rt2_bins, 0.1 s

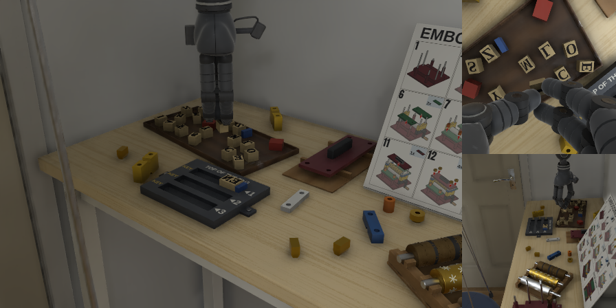R 692 -74 82, -1 -1 -100, -94 -35 2, 0, tips 0 -9 176, 15 12 179, -15 5 175. Base. Camera -155 -378 423, 86 28 -43, 31 -95 -2

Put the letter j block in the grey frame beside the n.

0 112 123 129 127 127 94 254 128 128 128 128 128 128 128 128 128 128 128 128
